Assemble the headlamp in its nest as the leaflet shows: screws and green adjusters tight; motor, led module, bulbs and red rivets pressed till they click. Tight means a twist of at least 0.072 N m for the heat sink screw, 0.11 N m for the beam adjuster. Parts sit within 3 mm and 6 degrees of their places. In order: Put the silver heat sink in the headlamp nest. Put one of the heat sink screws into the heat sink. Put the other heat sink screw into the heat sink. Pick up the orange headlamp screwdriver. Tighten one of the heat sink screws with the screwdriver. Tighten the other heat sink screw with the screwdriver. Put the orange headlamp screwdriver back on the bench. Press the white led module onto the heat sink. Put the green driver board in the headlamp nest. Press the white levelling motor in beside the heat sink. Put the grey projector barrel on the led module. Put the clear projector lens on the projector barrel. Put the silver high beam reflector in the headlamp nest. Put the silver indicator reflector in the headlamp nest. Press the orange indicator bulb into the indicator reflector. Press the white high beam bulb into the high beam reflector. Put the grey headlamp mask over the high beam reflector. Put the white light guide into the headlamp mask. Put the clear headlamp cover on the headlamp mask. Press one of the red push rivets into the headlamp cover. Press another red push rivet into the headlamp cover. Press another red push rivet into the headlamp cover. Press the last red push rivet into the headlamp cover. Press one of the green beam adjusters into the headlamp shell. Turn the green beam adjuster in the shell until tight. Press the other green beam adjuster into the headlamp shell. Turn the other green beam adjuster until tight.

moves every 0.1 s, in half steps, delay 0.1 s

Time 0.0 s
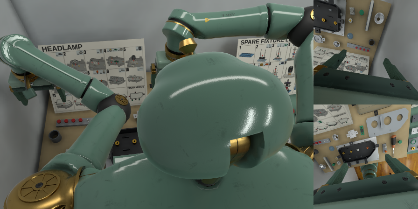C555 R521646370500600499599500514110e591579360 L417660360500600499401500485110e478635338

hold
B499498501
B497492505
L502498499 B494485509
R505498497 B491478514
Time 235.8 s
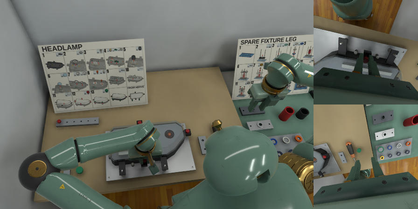C555 R601677371500600500599500515032e668643359 L501711331501600501401501486014e436644298

hold
hold
hold
hold
L499492496
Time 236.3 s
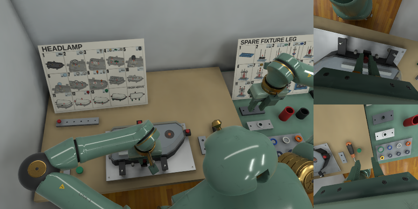C555 R600677371500600500599500515032e668643359 L500711331501600500401501486014e436644298

L499478496
L499472498
L500478500
L500488500
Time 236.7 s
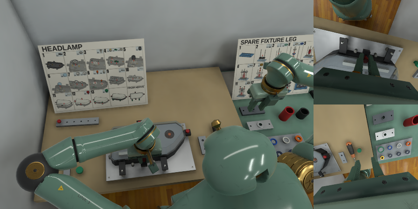C555 R600677371500600500599500515032e668643359 L500706330500600500401500486014e436642296

hold
hold
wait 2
L500506500
L499516502
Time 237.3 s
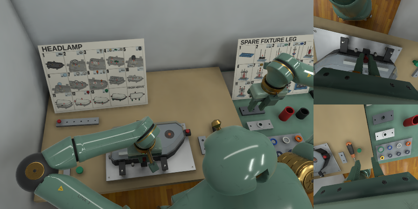C555 R600677371500600500599500515032e668643359 L500706330500600500401500486014e436642296

L498528501
L498532499
L500522500
L500514500
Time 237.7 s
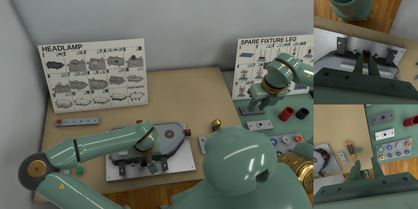C555 R600677371500600500599500515032e668643359 L500711331500600500401500486014e436644298

hold
L499514498
hold
L500514494
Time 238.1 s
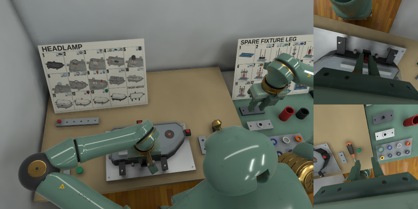C555 R600677371500600500599500515032e668643359 L500711331500600501401501486014e436644298

Le501500504
hold
L502514494
hold
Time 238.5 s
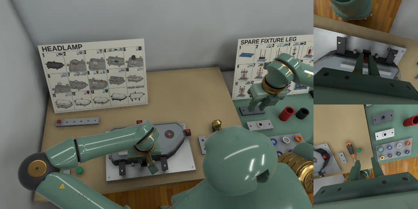C555 R600677371500600500599500515032e668643359 L500711331500600501401500486014e436644297

hold
L501514496
hold
L499516496
hold
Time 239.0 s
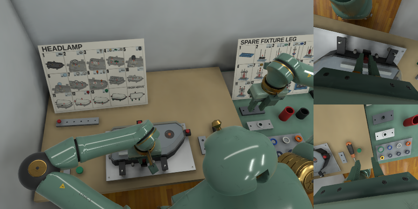C555 R600677371500600500599500515032e668643359 L500711331500600501401500486014e436644298

L500518494
L500522494
L500524494
hold
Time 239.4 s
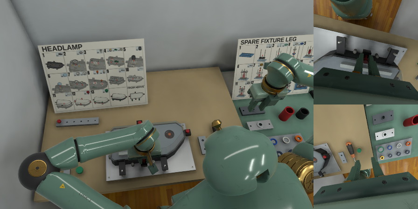C555 R600677371500600500599500515032e668643359 L500712331500600501401500486015e436644298

hold
L500518492
L500514492
L500512492
hold
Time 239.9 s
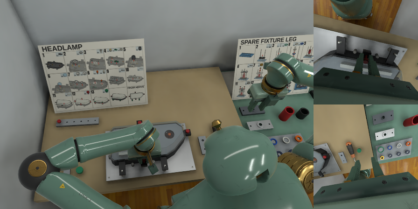C555 R600677371500600500599500515032e668643359 L500712331500600501401501486014e436644298

hold
L500498494
L500486494
L501476496
L501478498
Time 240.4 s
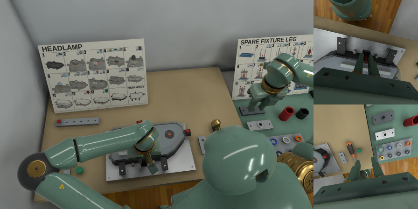C555 R600677371500600500599500515032e668643359 L500710331501600500401501486014e436643297

L501488498
L500496500
hold
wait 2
L500482500
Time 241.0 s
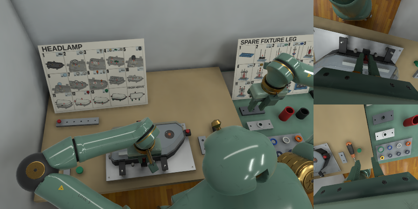C555 R600677371500600500599500515032e668643359 L500708330500600500401500486014e436642296

L499464502
L495450517502500501500
L489446538504500501500
L479458571508500502500
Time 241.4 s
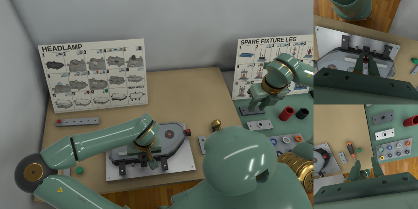C555 R600677371500600500599500515032e668643359 L499701332500600501401500486014e437639295

L471478598512500502500
L466496613516500503500
L463508618516500503500
L463518618516500503500
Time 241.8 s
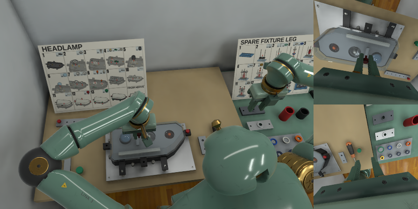C555 R600677371500600500599500515032e668643359 L493695355499600509401500486014e441637301

L463530616518500503500
L468552601517500505500
L476572581515500505500
L485582552514500502500
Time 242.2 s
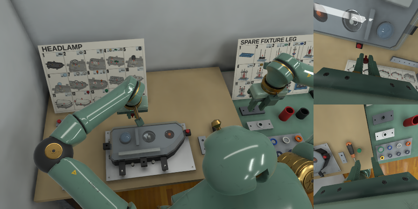C555 R600677371500600501599500515032e668643359 L486702376498598518401500486014e444642308

L491580529510500501500
L497570512
L499556504
L500540500502502501500
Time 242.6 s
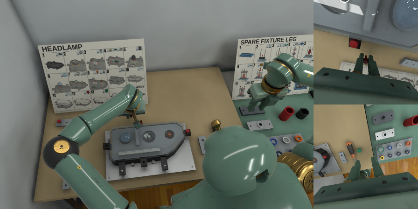C555 R600677371500600500599500515032e668643359 L484718384497597524401500486014e444652313

L501526498
L501512498
L501504498
hold
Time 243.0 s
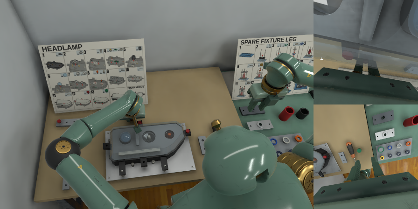C555 R600677371500600500599500515032e668643359 L484725384497597525401500487014e443655314

hold
L501498498500500500516
hold
hold
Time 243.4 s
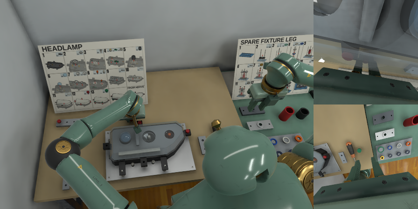C555 R600677371500600500599500515032e668643359 L484725384497597525401500487030e443655314

hold
L500496500
L500482500
L501464498498496499500
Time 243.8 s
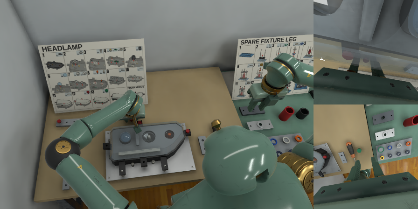C555 R600677371500600500599500515032e668643359 L484724384497597525401500487030e443655314

L499450496484484497500
L502442494473470494500
L503448497469466491500
L502460499472470490500
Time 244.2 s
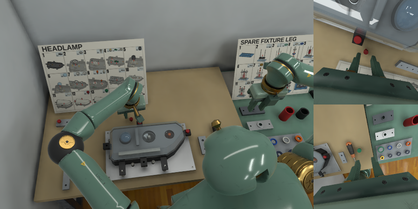C555 R600677371500600500599500515032e668643359 L484713384497599512404500472030e447649316

L500484500483482495500
L500506500494492498500
L501512498498498499500
hold
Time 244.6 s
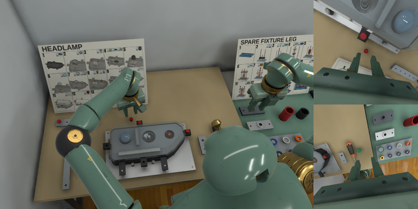C555 R600677371500600500599500515032e668643359 L484712384500600500408500461030e451647319

hold
hold
L500498500
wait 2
L501512498500500500497
L501526498
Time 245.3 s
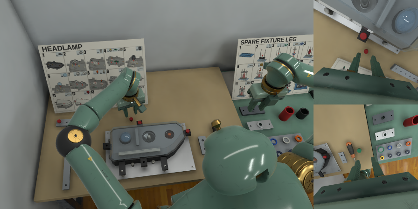C555 R600677371500600500599500515032e668643359 L484712384500600500408500461030e451648320

L499536498
L499538496
L501530496
L501520498
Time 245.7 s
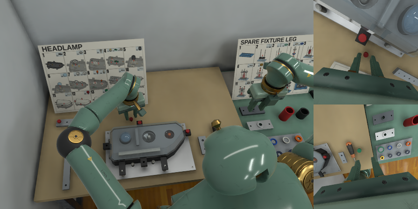C555 R600677371500600500599500515032e668643359 L484719384500600500408500461027e451651320

L500510500
hold
hold
L501498498
